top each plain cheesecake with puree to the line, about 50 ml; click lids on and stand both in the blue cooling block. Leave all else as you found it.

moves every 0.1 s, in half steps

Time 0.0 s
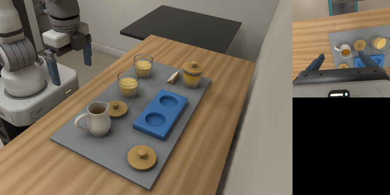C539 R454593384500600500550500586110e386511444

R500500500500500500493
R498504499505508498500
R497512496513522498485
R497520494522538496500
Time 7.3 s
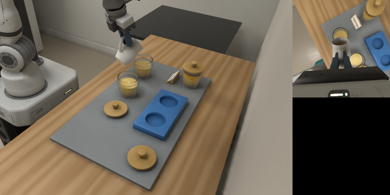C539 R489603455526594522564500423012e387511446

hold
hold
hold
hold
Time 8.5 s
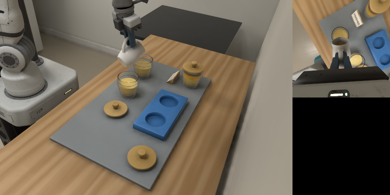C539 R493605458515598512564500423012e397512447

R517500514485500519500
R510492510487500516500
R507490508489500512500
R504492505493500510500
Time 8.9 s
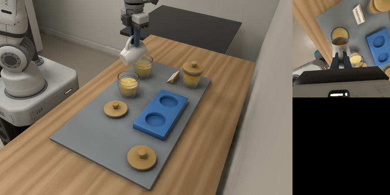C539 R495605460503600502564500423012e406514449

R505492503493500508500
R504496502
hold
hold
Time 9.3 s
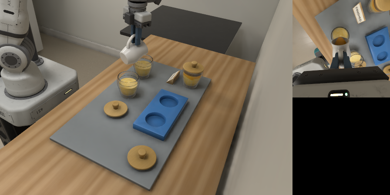C539 R496605461499600499564500423012e409514449

hold
hold
hold
hold
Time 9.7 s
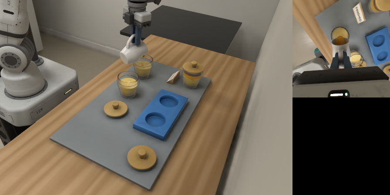C539 R496605461499600499564500423012e409514449

hold
hold
hold
hold
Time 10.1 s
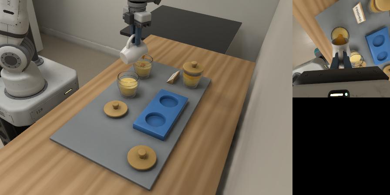C539 R496605461499600499564500423012e409514449

hold
hold
hold
hold
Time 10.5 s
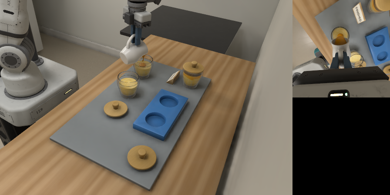C539 R496604461499600499564500423012e409514449

hold
hold
hold
hold
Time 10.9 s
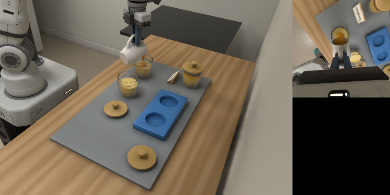C539 R496605461499600499564500423012e409514449

hold
hold
hold
hold
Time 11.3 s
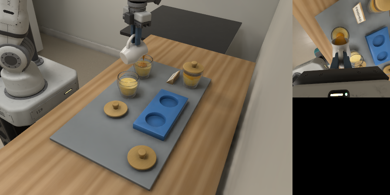C539 R496604461499600499564500423012e409514449

hold
hold
hold
hold
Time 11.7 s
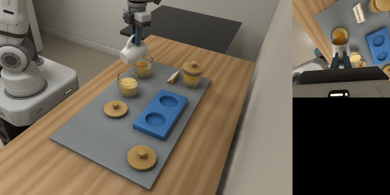C539 R496604461499600499564500423012e409514449

hold
hold
hold
R500496500498500504500
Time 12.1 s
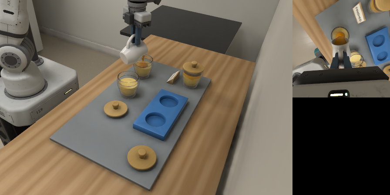C539 R496604461499600499564500423012e409514449

R502496501
R504496502496500503500
R501496503496500503500
R499496502
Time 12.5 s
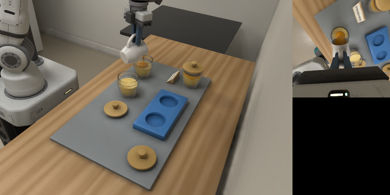C539 R496604461497600497564500423012e410515450

R500498500499500502500
hold
hold
hold
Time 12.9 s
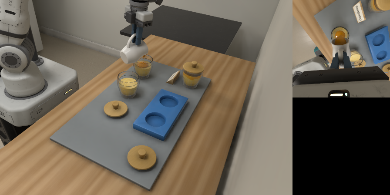C539 R497604461496600497564500423012e411515450

hold
hold
hold
hold
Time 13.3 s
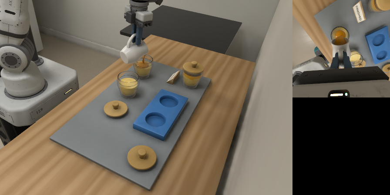C539 R497604461496600497564500423012e411515450

hold
hold
hold
hold
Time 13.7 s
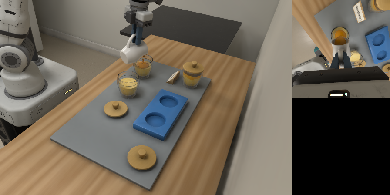C539 R497604461496600497564500423012e411515450

hold
hold
hold
R501496503498500504500
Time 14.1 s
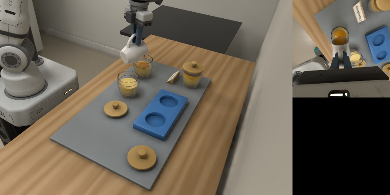C539 R497604461496600497564500423012e411515450

R503494504494500506500
R503494504494500506500
R504494502494500506500
hold
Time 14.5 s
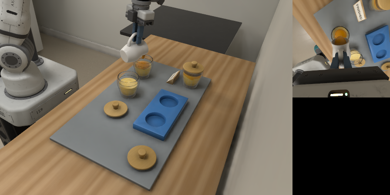C539 R497603462492599493564500423012e414516451

hold
hold
hold
hold
